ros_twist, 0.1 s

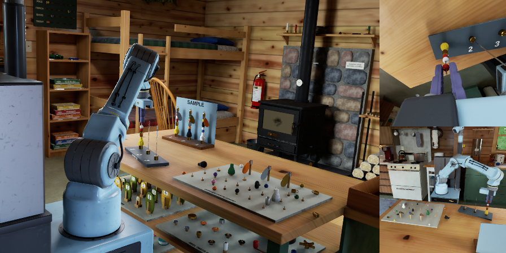R 524 441 140, 2 -2 -100, -27 -96 1, 12. Base. Camera -426 -871 432, 67 72 -19, 74 -67 6

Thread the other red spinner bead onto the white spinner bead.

twist: {linear: {x: -0.001, y: -0.001, z: -0.027}, angular: {x: 0.00, y: 0.00, z: 0.00}}
gripper: {position: 0.009}
cmd_vel: {linear: {x: 0.000, y: 0.000}, angular: {z: 0.00}}
